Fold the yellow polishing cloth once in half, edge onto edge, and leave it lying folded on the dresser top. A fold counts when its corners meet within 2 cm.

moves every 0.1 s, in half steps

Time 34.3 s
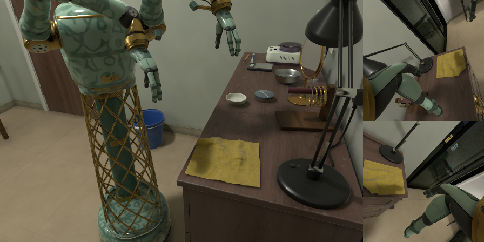C531 R475570410500600500541500409080t513490603i518589604m503590605e415503419 L531555454500600500459500591081t513510603i518411604m503411605e479499451

R496500502 L496500502
Lm500501500
Li498500500m500516499
Li496500500m500537488
Li496500500m501547468
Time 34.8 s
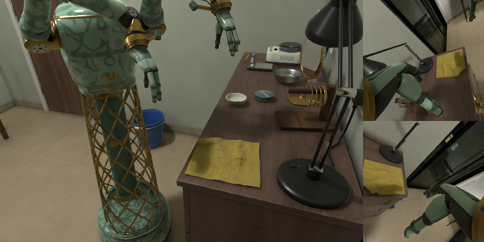C531 R475570410500600500541500409080t513490603i518589604m503590605e415503419 L531555454500600500459500591073t513510603i515411604m503439599e479499451

L498498502i497500500m502535463
Lm501515473
hold
Lm500501494
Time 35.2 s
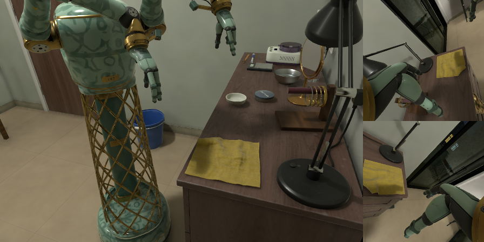C531 R475570410500600500541500409080t513490603i518589604m503590605e415503419 L531555454500600500459500591061t513510603i513411604m505463566e479499451

Lt500499500
L494502495500502500500t500491501i500508501
L493506487500504500500t500486501i500511501
L488514475500506500500t500485501i500514501
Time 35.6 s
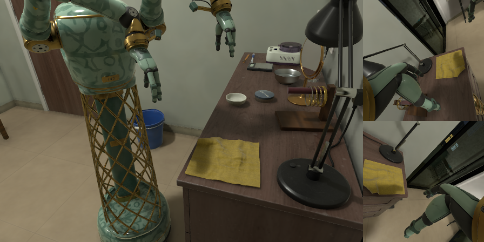C531 R475570410500600500541500409080t513490603i518589604m503590605e415503419 L530556452499600500461500592045t513500605i513421605m505464563e479499450

L484520460500510498500t500488500i500513500
L481528446500514500500t500488500i500513500
L478536438498518500500t500487500i500512500
L478544436498520500500t500489500i500511500e491512489
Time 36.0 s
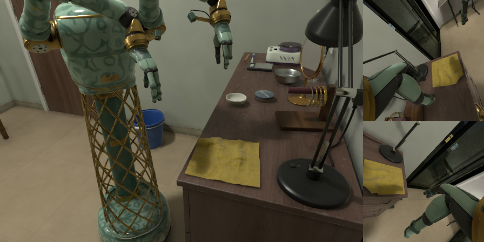C531 R475570410500600500541500409080t513490603i518589604m503590605e415503419 L527564439500600500472500596022t513485605i513437605m505464563e475503445

L478548436500520500500t500499500i500503500m500500499e498498502
L478550438498520500500t500494499i500508499m500500498e508494505
L479554442498520500500t500499500i500501500m500499500e522498504
L481560446498520498500t500496499i500505499m500499500e534502503
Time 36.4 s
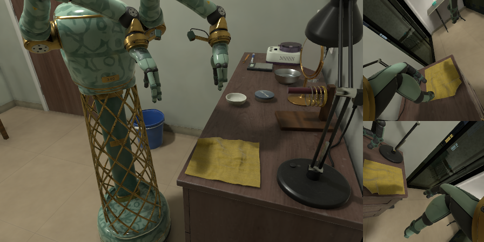C531 R475570410500600500541500409080t513490603i518589604m503590605e415503419 L523576425499600501487499599015t513481604i513442605m505463562e476503446

L481564448498520498500t500499500i500499500m500500501e542510500
L484568454498518500500t500496499i500504499e539530486
L485574463500518500500t500501500i500498500e535548473
L489576471500520500500t500496500i500503500m500500499e533556473
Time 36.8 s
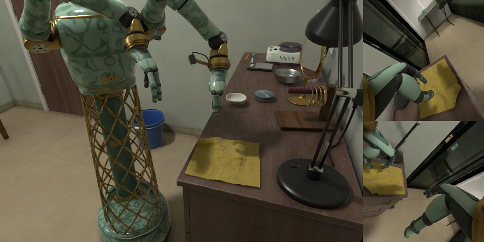C531 R475570410500600500541500409080t513490603i518589604m503590605e415503419 L520592415500600501501499600013t513479604i513443605m505464562e484508444

L490574479498518500500t501492498i501508498m500500497
L491566489498516500500t501488497i501512497
L494556495498514498500t499504501i499496501m500500501
L496544498500510498500t499508502
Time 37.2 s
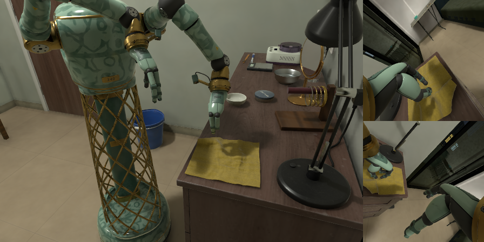C531 R475570410500600500541500409080t513490603i518589604m503590605e415503419 L519606413500600500513500599005t513474603i513448604m505464561e490520440

L496528502500506500500
L496514502500504500500
hold
hold
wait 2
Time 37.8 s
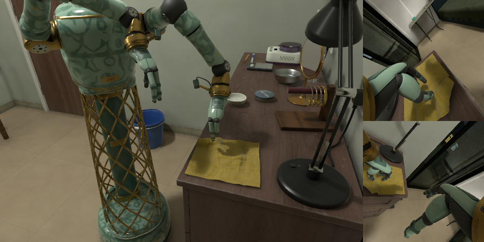C531 R475570410500600500541500409080t513490603i518589604m503590605e415503419 L519609412500600500516500599014t513480604i513442605m505464562e491523439

hold
hold
L496498504
L494498503
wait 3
R498502502
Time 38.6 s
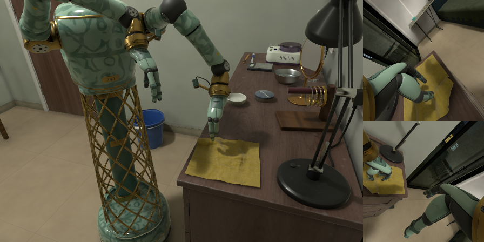C531 R475570410500600500541500409080t513490603i518589604m503590605e415503419 L518608413500600500516500599014t513480604i513442605m505464562e491523439

R498508502e502512496 L498498502e500508500
R496516502e502520496 Le498510502
R496522502e502528498 Le496510504
R496528500e502534498 Le493512505
